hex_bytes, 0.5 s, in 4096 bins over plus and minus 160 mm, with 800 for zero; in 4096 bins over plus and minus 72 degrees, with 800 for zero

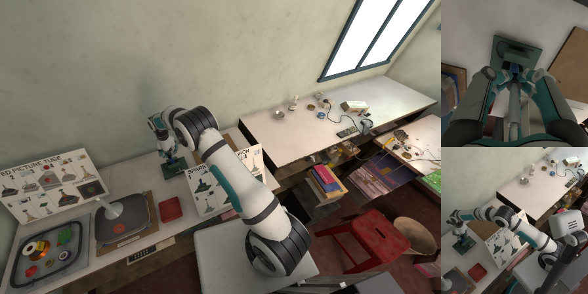R -294 787 589, 0 100 1, 97 1 -22, 24, tips 0 -19 146, 18 -3 145, 11 15 146, -9 19 147, -16 -13 146. Base. Camera 942, 0 77 63, 100 0 0

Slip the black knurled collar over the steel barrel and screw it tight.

7F680176A7F97FD7D1CC98007A58128507DD80D84684B80C7D28558127B67DC80D800800800
